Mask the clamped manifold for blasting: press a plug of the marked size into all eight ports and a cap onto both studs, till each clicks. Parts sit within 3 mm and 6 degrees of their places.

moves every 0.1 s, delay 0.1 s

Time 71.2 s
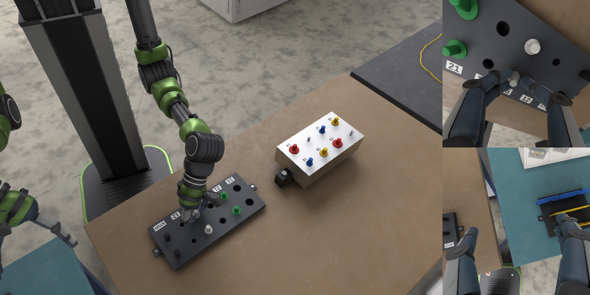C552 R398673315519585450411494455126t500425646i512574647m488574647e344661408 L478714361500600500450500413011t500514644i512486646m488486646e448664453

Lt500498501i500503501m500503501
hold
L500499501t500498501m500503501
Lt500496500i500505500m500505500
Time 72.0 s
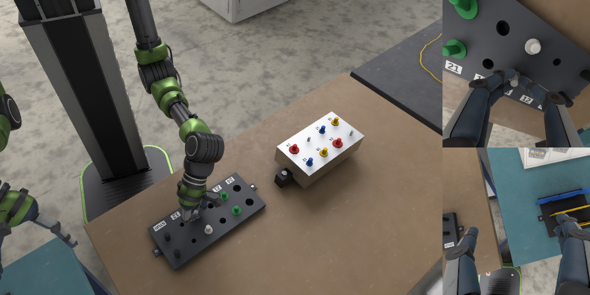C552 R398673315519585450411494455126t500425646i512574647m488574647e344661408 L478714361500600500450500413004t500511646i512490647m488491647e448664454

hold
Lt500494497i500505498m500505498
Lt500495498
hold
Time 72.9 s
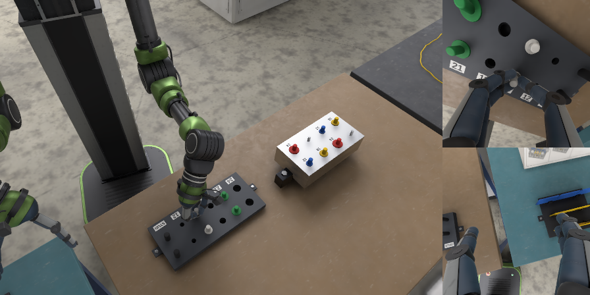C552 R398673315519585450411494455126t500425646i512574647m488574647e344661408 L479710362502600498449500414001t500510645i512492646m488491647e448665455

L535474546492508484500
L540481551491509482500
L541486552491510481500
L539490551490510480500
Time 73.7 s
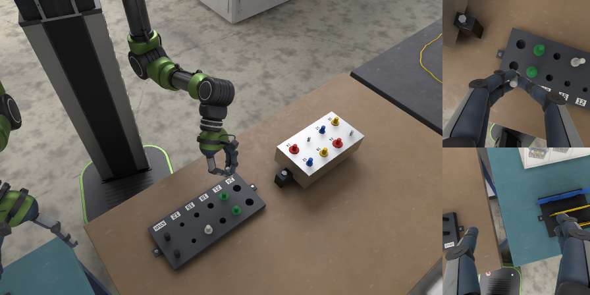C552 R398673315519585450411494455126t500425646i512574647m488574647e344661408 L504699391537589473433506426001t500510645i512492646m488491647e434668480

L535499543490510479500
L535500543490510479500
L535500543490509479500
L535501542490509479500
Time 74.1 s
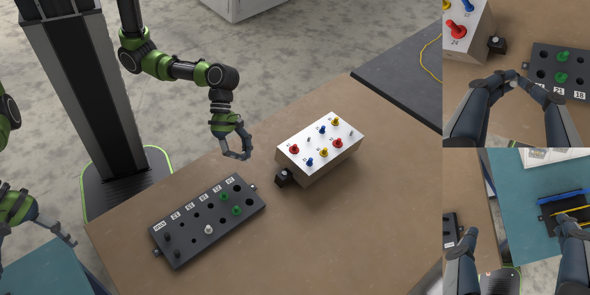C552 R398673315519585450411494455126t500425646i512574647m488574647e344661408 L515699403551576460428512432001t500510645i512492646m488491647e428668483

L535502542490510479500
L536503542490510479500
L537503543490510479500
L538504543490510479500
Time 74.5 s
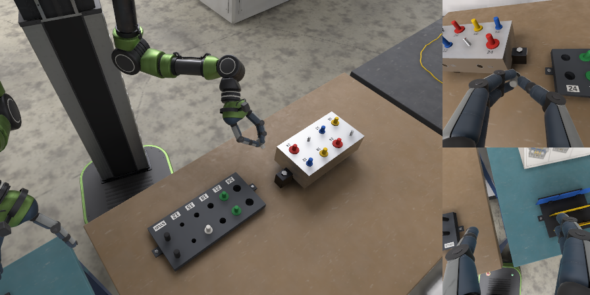C552 R398673315519585450411494455126t500425646i512574647m488574647e344661408 L529699418562555444424523439001t500510645i512492646m488491647e424668480

L540505543490510479500
L542506544490509480500
L545507545490509480500
L548509546490509480500
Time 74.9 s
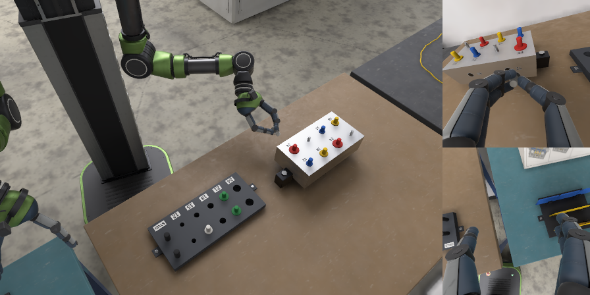C552 R398673315519585450411494455126t500425646i512574647m488574647e344661408 L542701431565533431424533444001t500510645i512492646m488491647e436668478

L551512545490509480500
L552514542491509481500
L546516531492507485500
L536516518495505489500
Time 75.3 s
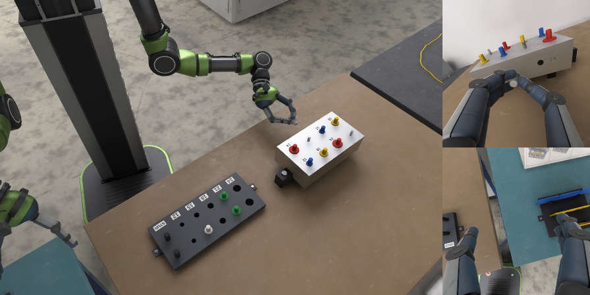C552 R398673315519585450411494455126t500425646i512574647m488574647e344661408 L559705445561510422427544448001t500510645i512492646m488491647e460665483

L521511507497503494500
L509505502
hold
hold
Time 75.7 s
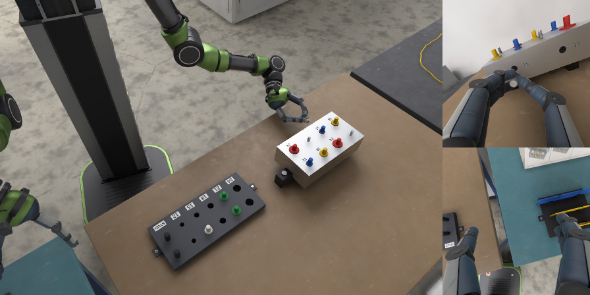C552 R398673315519585450411494455126t500425646i512574647m488574647e344661408 L567708448559502419428547449001t500510645i512492646m488491647e470662485

hold
hold
L505499493500497500500
L511499486500495500500
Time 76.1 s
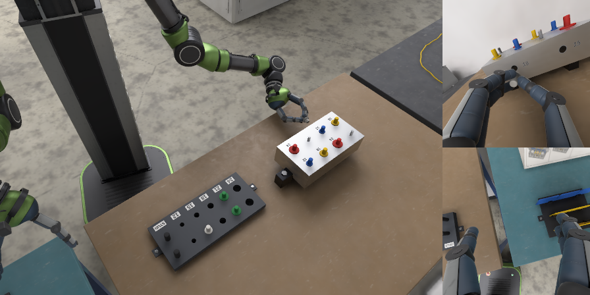C552 R398673315519585450411494455126t500425646i512574647m488574647e344661408 L567708448559503419428547449001t500510645i512492646m488491647e470662485

L512499483500495499500
L511498484
L509499487
L508499489
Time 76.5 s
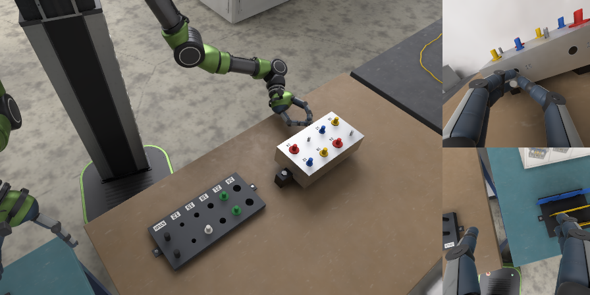C552 R398673315519585450411494455126t500425646i512574647m488574647e344661408 L571708442563502422431547446001t500510645i512492646m488491647e471662483

L505499493
hold
Lt500496499i500503499m500504498
Lt500495499
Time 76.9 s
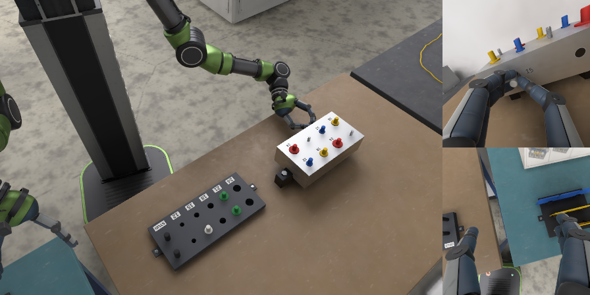C552 R398673315519585450411494455126t500425646i512574647m488574647e344661408 L572708440563502422431547445001t500510645i512492646m488491647e473661483

Lt500495498m500504498
hold
L501499499t500492497i500505498m500506498
L503499496t500492497i500506498
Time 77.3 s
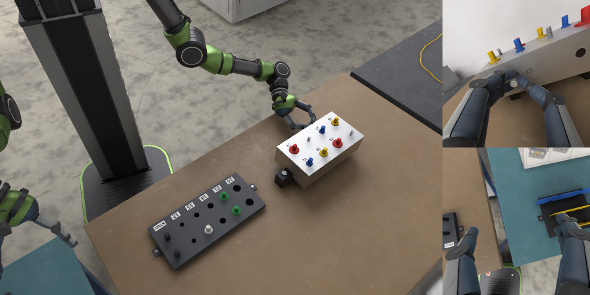C552 R398673315519585450411494455126t500425646i512574647m488574647e344661408 L573708440563502422431547445001t500510645i512492646m488491646e473661483

L506499493
L508499490m500506498
L509499489
hold
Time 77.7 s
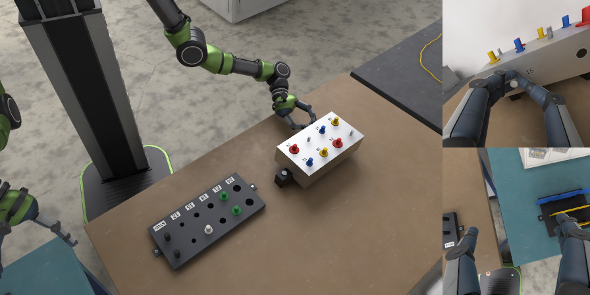C552 R398673316519585450411494455126t500425646i512574647m488574647e344661408 L573708439563502422431547445000t500510645i512493645m488493646e474661483

L506499493
L503500497
L500500501
L497499504
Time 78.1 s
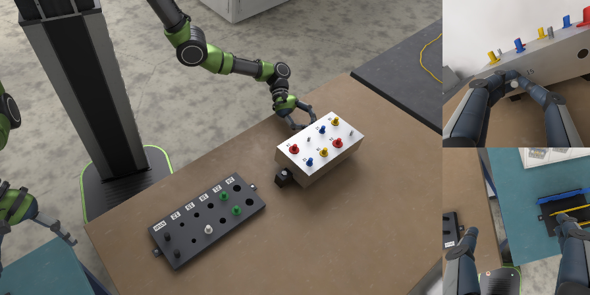C552 R397673316519585450411494455126t500425646i512574647m488574647e344661408 L573708439563502423431547445000t500510645i512493645m488493646e473661483

L496499505
hold
L497499504
hold
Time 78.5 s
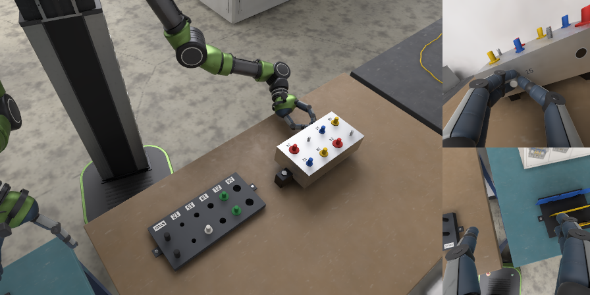C552 R398673315519585450411494455126t500425646i512574647m488574647e344661408 L573708439563502422431547445000t500510645i512492646m488493646e472661483

hold
hold
L497499504
L496499506t500496497i500502498m500501498
L491498513t500503499i500495499m500495499
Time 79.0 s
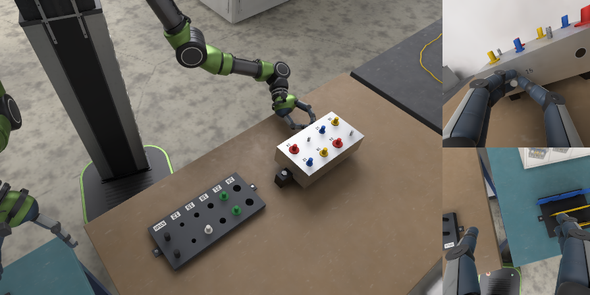C552 R398673315519585450411494455126t500425646i512574647m488574647e344661408 L572708440563502422431547446000t500510645i512492647m488493646e472661483

L485495518500499501500t500508500i500491500m500490500
L478483510502499504500t500508501i500491501m500489501
L473472495505498507500i500493501m500493501
L465466476508497511500i500497500
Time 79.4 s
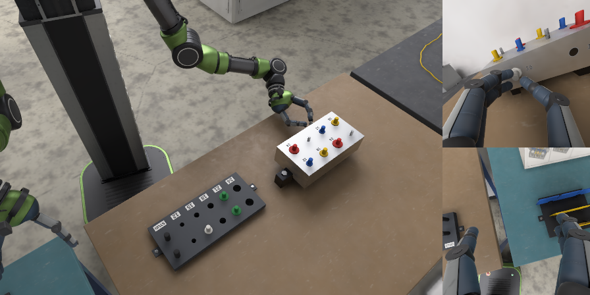C552 R398673316519585450411493455126t500425646i512574647m488574647e344661408 L568706444563505423430546445016t500517645i512484647m488484646e463664482

L459467462510495513500t500501500i500499500
L454472453511494516500
L452476450512494517500
L453481449512494518500
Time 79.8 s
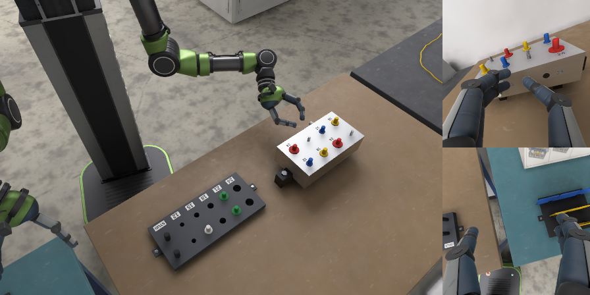C552 R398673315519585450411494455126t500425646i512574647m488574647e344661408 L555697431565525428426541447019t500519646i512483647m488483646e444668478

L454485450512494518500
L456488450513494519500
L458490451513494519500
L459492452513493520500
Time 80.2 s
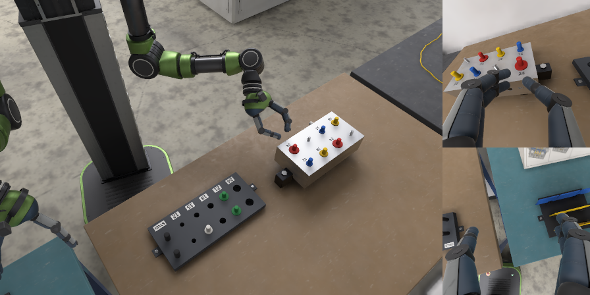C552 R398673315519585450411494455126t500425646i512574647m488574647e344661408 L540693415562548438422533447019t500519646i512483647m488483646e435668478

L460493452513493520500
L461494452513494520500
L461496452513494520500
L461497453513494520500
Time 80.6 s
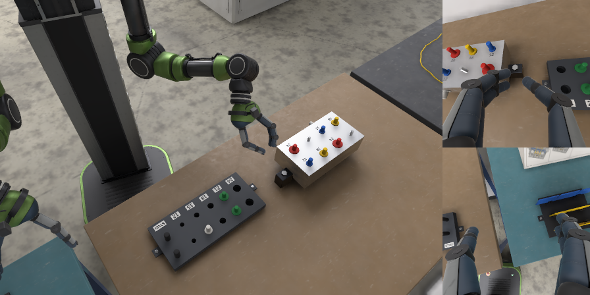C552 R398673315519585450411494455126t500425646i512574647m488574647e344661408 L527691399553570452420524445019t500519646i512482647m488483646e439668476

L461498452514494520500
L461500451514494520500
L461501450514494520500
L460503449513493520500
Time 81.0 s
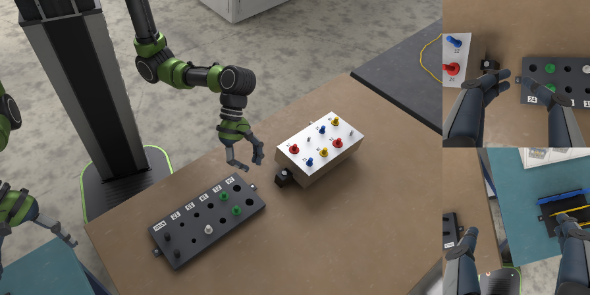C552 R398673315519585450411494455126t500425646i512574647m488574647e344661408 L514692383539587468419515443019t500519646i512482647m488483646e448667466

L458504447513493520500
L457507446513494519500
L457510445513494519500
L457515446512495518500
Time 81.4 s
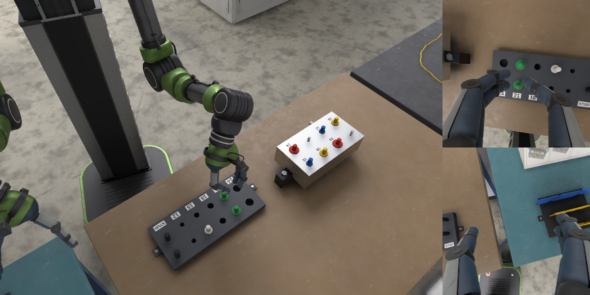C552 R398673315519585450411494455126t500425646i512574647m488574647e344661408 L501694366520597485422507438019t500519646i512482647m488483646e455662451

L460520449511495516500
L470525461508496513500
L481526476506497509500
L491520489503498506500
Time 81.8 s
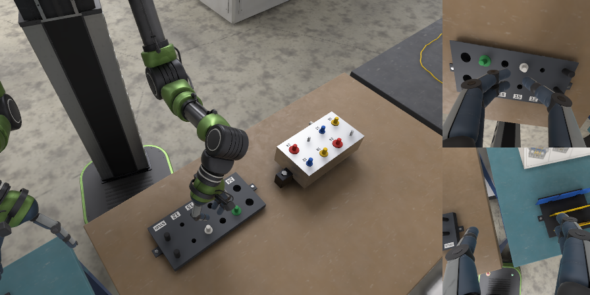C552 R398673315519585450411494455126t500425646i512574647m488574647e344661408 L488701351504600498425502434019t500519646i512483647m488483646e458657438

hold
hold
hold
hold
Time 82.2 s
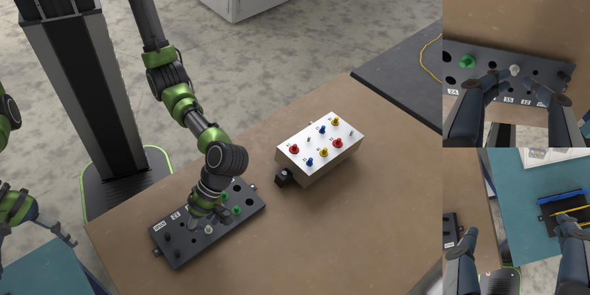C552 R398673315519585450411494455126t500425646i512574647m488574647e344661409 L487705349500600501425500433019t500519646i512482647m488483646e459656436

hold
hold
L500511500
L500521500t500499500
L500526500t500496499i500503499m500502499
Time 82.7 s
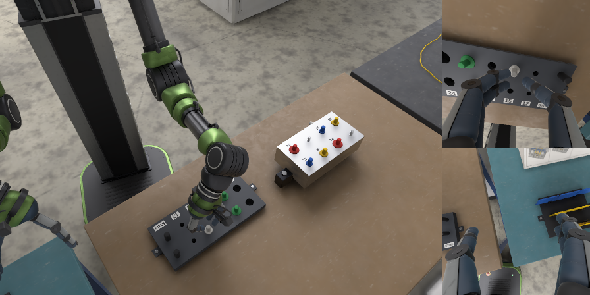C552 R398673315519585450411494455126t500425646i512574647m488574647e344661408 L487708349500600500425500433019t500519646i512482647m488483646e459656436

L500523500t500497500i500503500m500502500
L499515500t500497499i500502499
Lt500500501i500501500
L499501501
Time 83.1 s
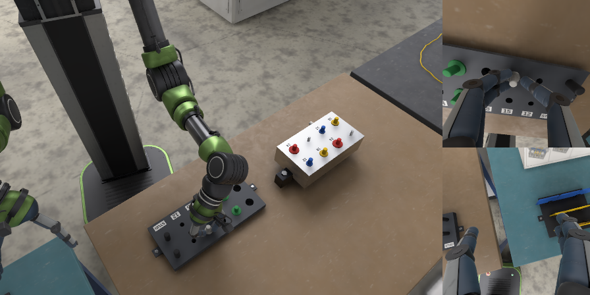C552 R398673315519585450411494455126t500425646i512574647m488574647e344661408 L487714348500600500425500433014t500516645i512485646m488484646e459656436

Lt500497500i500503500m500504500
Lt500494500i500504501m500505500
hold
Lt500495500i500504500m500505500
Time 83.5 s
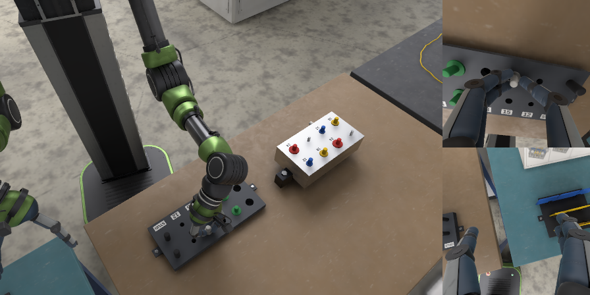C552 R398673315519585450411494455126t500425646i512574647m488574647e344661408 L487714348500600500425500433007t500512646i512488647m488488647e459656436

Lt500495500i500506500m500505500
Lt500499500m500501500
Lt500498499i500501499m500502499
Lt500494497i500502498m500504498
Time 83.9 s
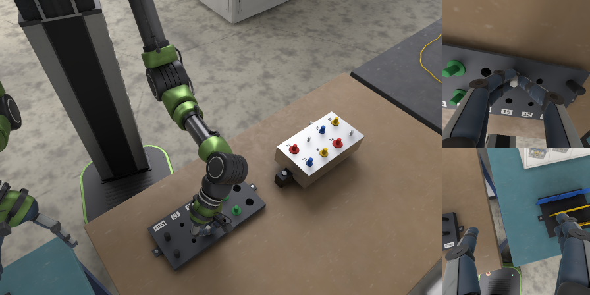C552 R398673315519585450411494455126t500425646i512574647m488574647e344661408 L487714349500600500425500433003t500511646i512491647m488489647e459656436

Lt500494497i500501498
Lt500495498i500502499
hold
hold
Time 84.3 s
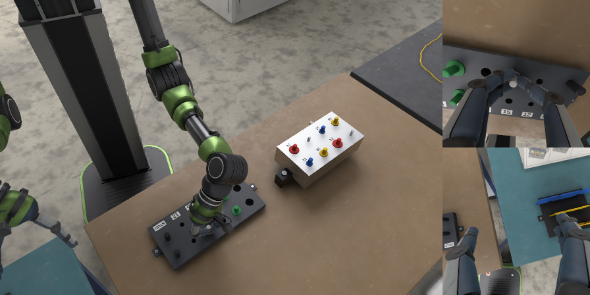C552 R398673315519585450411494455126t500425646i512574647m488574647e344661408 L487714348500600500425500433002t500509645i512490646m488490647e459656436

L500486503499500498500
L502474507497501496500
L509466521493502492500
L517467537490504488500i500503499m500505498
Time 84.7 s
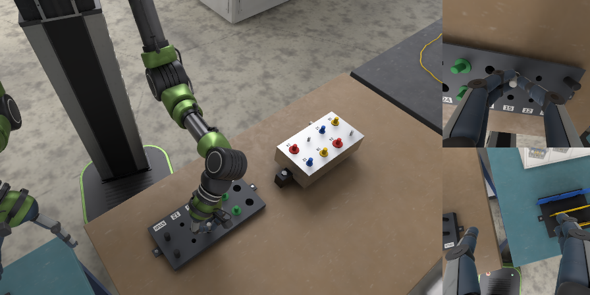C552 R398673315519585450411494455126t500425646i512574647m488574647e344661408 L488708350504600497425501434002t500509645i512490646m488490647e457658440

L523473548488505485500t500495498i500504499
L526480553486505483500m500506498
L526487553486505482500
L525491551485506482500
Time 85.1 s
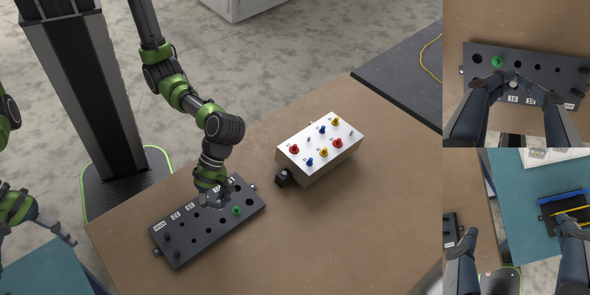C552 R398673315519585450411494455126t500425646i512574647m488574647e344661408 L497701366520596481422504438001t500509645i512491646m488490647e451665457

L524494549486506481500t500494498
L523495547485506481500
L523497546486505481500
L523498545485505481500
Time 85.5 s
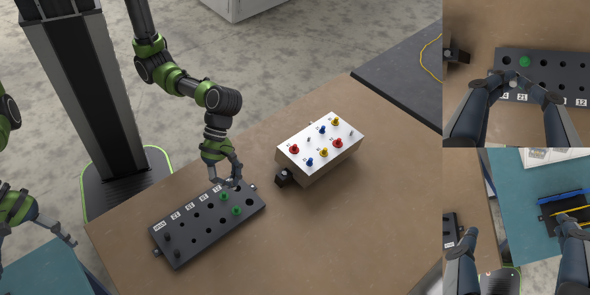C552 R398673315519585450411494455126t500425646i512574647m488574647e344661408 L504699379535587465419510442001t500509645i512491646m488490647e444668469

L523499544485505481500
L523500544485505481500
L523501543485506481500
L523502543485506481500
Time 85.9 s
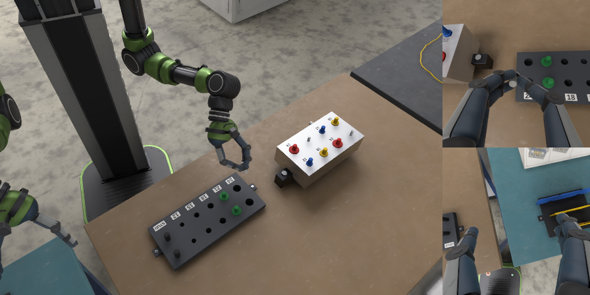C552 R398673315519585450411494455126t500425646i512574647m488574647e344661408 L513699395550568447418518445001t500509645i512491647m488490647e429668483

L524503543485505481500
L525504544485505481500
L527505544485505481500
L528506545485505481500
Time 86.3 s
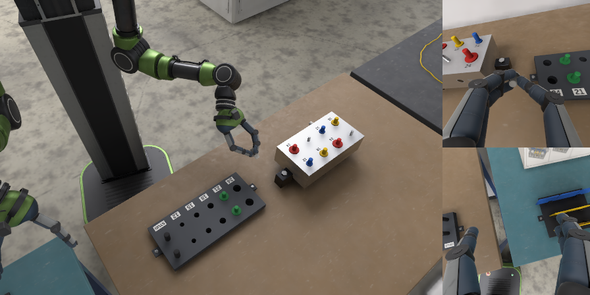C552 R398673315519585450411494455126t500425646i512574647m488574647e344661408 L522700408558546433419525447001t500509645i512491647m488490647e422667483

L530507546485505481500
L533508546485505481500
L537512547486505481500
L540515545486505482500
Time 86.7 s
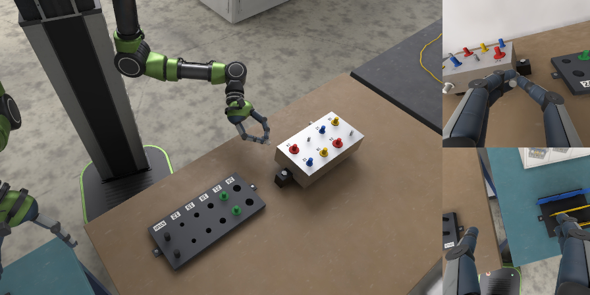C552 R398673315519585450411494455126t500425646i512574647m488574647e344661408 L533702423561521424422532447001t500509645i512491647m488490647e428668478

L537517534488504485500
L530517521491503489500
L519512509
hold
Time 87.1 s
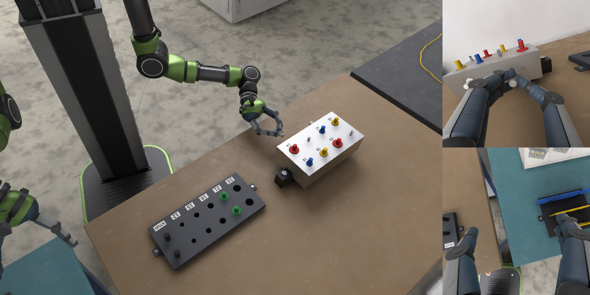C552 R398673315519585450411494455126t500425646i512574647m488574647e344661408 L544707431559503419424537446001t500509645i512491647m488490647e444668478

L502501501500500499500
hold
hold
hold
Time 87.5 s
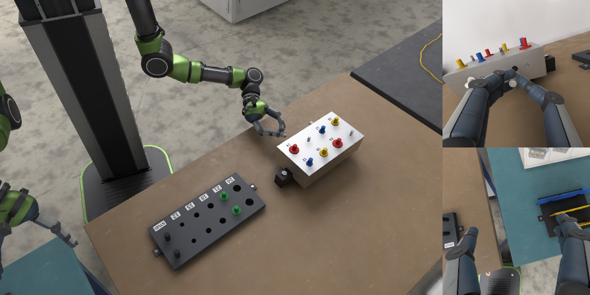C552 R398673315519585450411494455126t500425646i512574647m488574647e344661408 L545708431559503419425537446001t500509645i512491647m488490647e445668479

L505500492500498500500
L510500485499496499500
L512500482
L511500484
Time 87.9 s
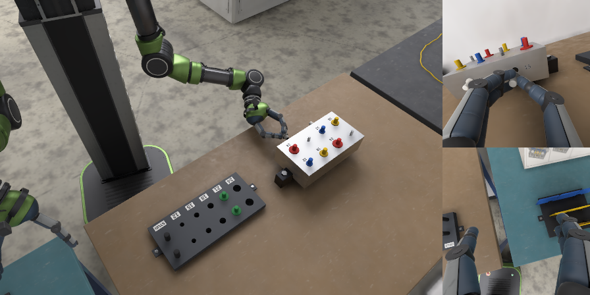C552 R398673315519585450411494455126t500425646i512574647m488574647e344661408 L547708428562502421426537444001t500509645i512491647m488490647e446668478

L509499487500499500500
L507499490
L505499494
L502499497t500496499i500503499
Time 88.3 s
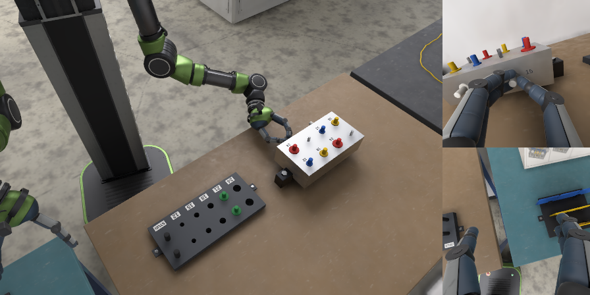C552 R398673315519585450411494455126t500425646i512574647m488574647e344661408 L550708424562502422427537443001t500509645i512491646m488490647e448668478

Lt500497499i500502499m500505498
Lt500495498m500503499
Lt500495498
hold
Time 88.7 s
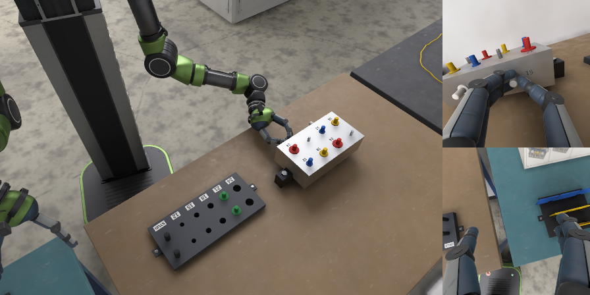C552 R398673315519585450411494455126t500425646i512574647m488574647e344661408 L550708423562502422427537443001t500509646i512491646m488490647e448668478

L501499499t500493497i500504498m500505498
L504499496t500491496i500505498m500507497
L506499493i500506498
L508499490
L509499489
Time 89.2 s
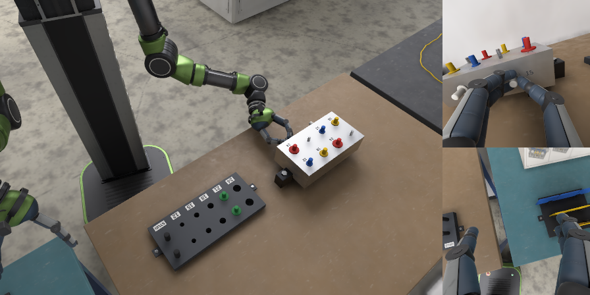C552 R398673315519585450411494455126t500425646i512574647m488574647e344661408 L550708423562502422427537443000t500509645i512492645m488491646e449668478

hold
L507499493
L504499497
L501499501
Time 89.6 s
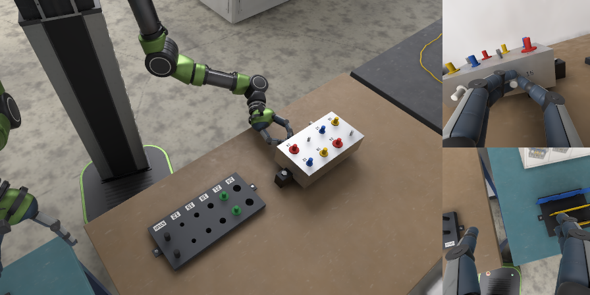C552 R397672316519585450411494455126t500425646i512574647m488574647e344661408 L551708423563502422427537442000t500509645i512493645m488492645e449668478

L498499504
L496499505
L496499505
hold
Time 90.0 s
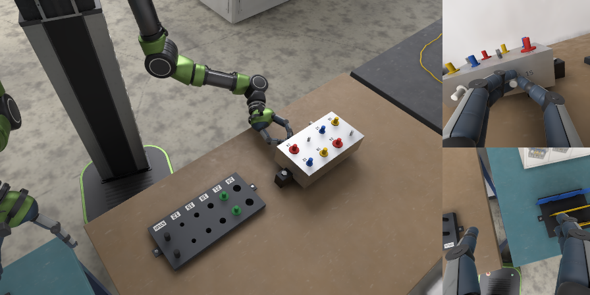C552 R398673315519585450411494455126t500425646i512574647m488574647e344661408 L550708423562502422427537443000t500509645i512492646m488491646e449668478

hold
hold
hold
hold
L496499506t500494497i500503498m500504498
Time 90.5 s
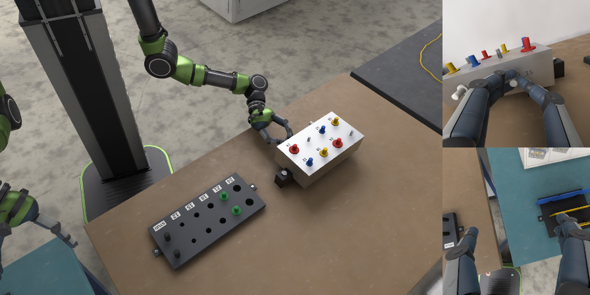C552 R398673315519585450411494455126t500425646i512574647m488574647e344661408 L550708423562502422427537443000t500509645i512492646m488491646e448668478

L491498513t500505499i500494500m500494500
L485493519501499501500t500511500i500489500m500489500
L481478517503497506500t500512500i500488500m500489500
L478462507505495511500
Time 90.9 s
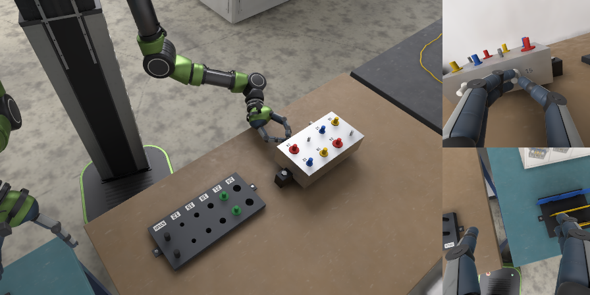C552 R398673315519585450411494455126t500425646i512574647m488574647e344661408 L548707427563503422427537443013t500515645i512486646m488485646e443668478

L474453494507492515500t500504500
L469452484508491518500t500501500
L465457477508490519500
L464463474508490520500
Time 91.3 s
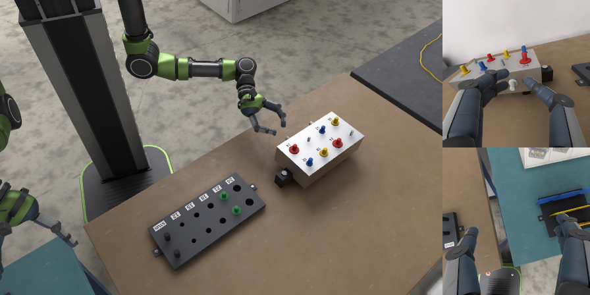C552 R398673315519585450411494455126t500425646i512574647m488574647e344661408 L539694425567521429426529439025t500522645i512480646m488480646e427668478

L464471471508489520500i500501500
L465476470509489521500
L465481469509489521500
L466483469509490520500
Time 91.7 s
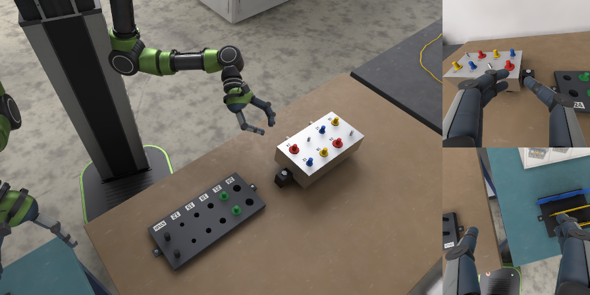C552 R398673315519585450411494455126t500425646i512574647m488574647e344661408 L528685416567544440428519433025t500522645i512480646m488480646e419667483

L467486469508490520500
L468487469508490520500
L468490468509489521500
L468492468509489521500
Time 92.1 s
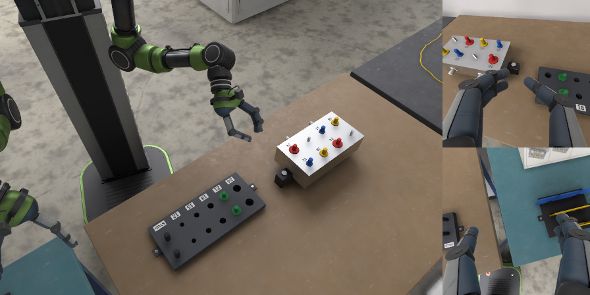C552 R398673315519585450411494455126t500425646i512574647m488574647e344661408 L517681406561564454433511426024t500522645i512480646m488480646e424667486

L468493467509489521500
L468494467509489521500
L468496466509490522500
L468497466509490522500
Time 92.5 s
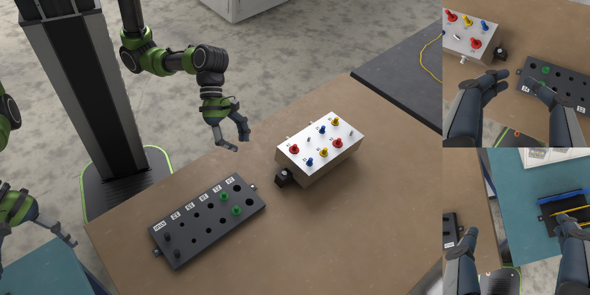C552 R398673315519585450411494455126t500425646i512574647m488574647e344661408 L506680395549581469441505419024t500522645i512480646m488480646e434668480

L468498465509490522500
L467499464509489521500
L465501462509489521500
L464503460509490521500
